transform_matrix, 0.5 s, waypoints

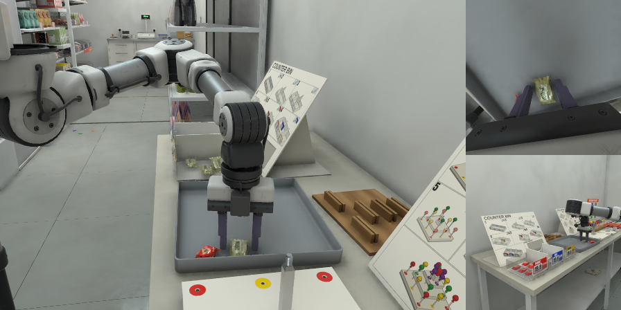R 552 -208 869, 0 0 -100, 87 -49 0, 46. Base. Camera 274 -707 1247, 44 83 -35, 89 -46 2
matrix: 0.492 0.871 -0.005 0.552 0.871 -0.492 -0.002 -0.208 -0.004 -0.003 -1.000 0.869; gripper: 0.046
base: 0.000 0.000 0.000

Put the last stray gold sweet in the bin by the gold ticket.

matrix: 0.492 0.871 -0.004 0.552 0.871 -0.492 -0.002 -0.208 -0.004 -0.003 -1.000 0.869; gripper: 0.031
